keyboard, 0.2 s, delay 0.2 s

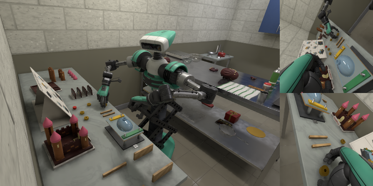R -219 638 1058, 0 100 1, -18 1 -98, 49, tips 15 15 125, 24 79 125, 6 79 125, -10 40 66, -22 40 59. L 2 471 687, -40 91 -12, 61 16 -78, 16, tips 17 -26 107, 17 -69 108, 6 -44 74, -10 -40 66, -21 -39 60. Base. Camera 658, 3 45 89, 100 -7 0

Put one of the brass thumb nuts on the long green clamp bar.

R> x31 thumb 0 6 0 index 0 -7 0 middle 0 -7 0 L> x1
